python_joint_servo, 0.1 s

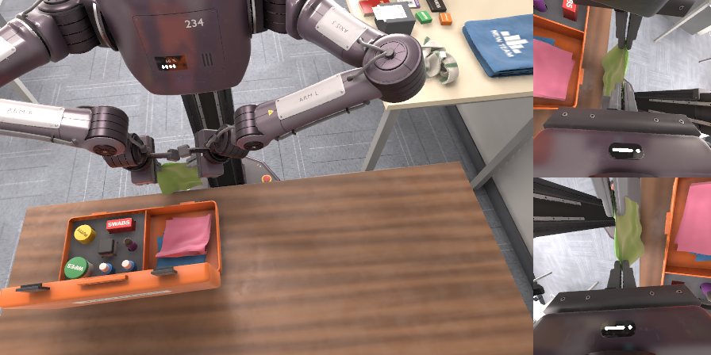R joints 100 43 -113 133 -71 16 88, 241 -134 141, -38 5 -92, 93 0 -38, 3. L joints 100 33 -125 130 -26 7 -82, 240 -40 144, -31 -57 -76, -93 -1 38, 3. Torso joints 763. Base. Camera 776 106 939, -50 5 -86, 12 99 -2
right.servo_j([1.744, 0.757, -1.980, 2.322, -1.239, 0.284, 1.535])
right.gripper.move(0.003)
left.servo_j([1.748, 0.574, -2.176, 2.274, -0.450, 0.130, -1.433])
left.gripper.move(0.003)
torso.move(0.763)
base.move(0.000, 0.000, 0.000)

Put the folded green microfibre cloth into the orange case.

right.servo_j([1.742, 0.754, -1.983, 2.311, -1.240, 0.280, 1.527])
right.gripper.move(0.000)
left.servo_j([1.746, 0.573, -2.177, 2.263, -0.448, 0.134, -1.442])
left.gripper.move(0.001)
